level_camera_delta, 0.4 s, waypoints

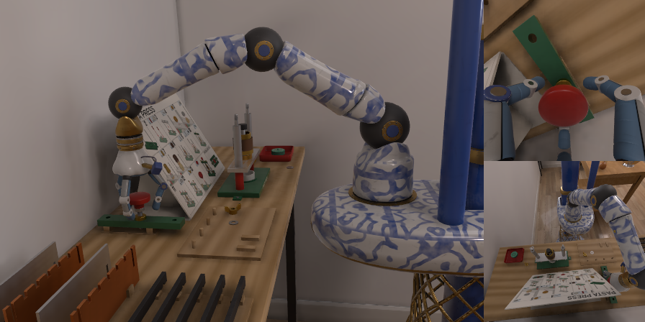R -269 413 1035, 0 100 0, -95 0 -32, 64, tips 0 -41 145, 34 20 145, -35 20 145. Base. Camera 1273, -1 29 96, 100 5 0

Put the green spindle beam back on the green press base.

R500509500500500500496t500502496i499499496m501499496 B500500500
